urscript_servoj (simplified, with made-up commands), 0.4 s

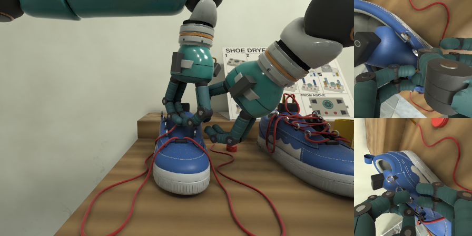R joints 94 73 -69 137 -138 54 62, 498 -61 87, 58 49 -65, -50 -41 -76, 9, tips 0 -13 130, 12 13 131, -12 13 131. L joints 117 34 -71 93 -94 100 -57, 494 -13 88, 12 13 -99, -77 -62 -17, 0, tips 0 7 129, 12 -5 131, -12 -3 130. Torso joints 377. Base. Head 0 10. Camera 187 0 157, 98 0 -17, 0 -100 0
right: servoj([1.6320, 1.2753, -1.1970, 2.3920, -2.4054, 0.9504, 1.0810])
right: rq_move(238)
right: set_thumb([0.000, -0.013, 0.130])
right: set_index([0.012, 0.013, 0.131])
right: set_middle([-0.012, 0.013, 0.131])
left: servoj([2.0397, 0.5875, -1.2450, 1.6224, -1.6435, 1.7458, -0.9942])
left: rq_move(255)
left: set_thumb([0.000, 0.007, 0.129])
left: set_index([0.012, -0.005, 0.131])
left: set_middle([-0.012, -0.003, 0.130])
set_torso([0.377])
set_base([0.000, 0.000, 0.0000])
set_head([-0.0005, 0.1746])

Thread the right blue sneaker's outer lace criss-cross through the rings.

right: servoj([1.6327, 1.2308, -1.1983, 2.3753, -2.4227, 0.9766, 1.0919])
right: rq_move(245)
right: set_thumb([0.000, -0.012, 0.128])
right: set_index([0.012, 0.010, 0.130])
right: set_middle([-0.012, 0.010, 0.130])
left: servoj([2.0445, 0.5568, -1.2500, 1.6001, -1.6486, 1.7423, -0.9856])
left: set_thumb([0.000, 0.005, 0.128])
left: set_index([0.012, -0.003, 0.130])
left: set_middle([-0.012, -0.001, 0.129])
set_base([0.000, 0.000, -0.0001])
set_head([0.0019, 0.1752])
